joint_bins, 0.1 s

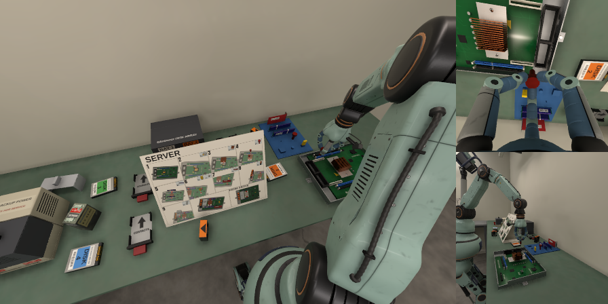R joints 42 29 101 6 46 -113, 370 -334 126, 0 0 -100, 38 92 0, 19, tips 0 -16 146, 16 9 146, -15 9 146. Torso joints 300. Base. Camera 42 190 695, 59 -17 -79, -27 -96 0

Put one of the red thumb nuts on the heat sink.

138 124 134 129 126 88 8 128 128 128 128 128 128 128 128 128 128 128 128 128
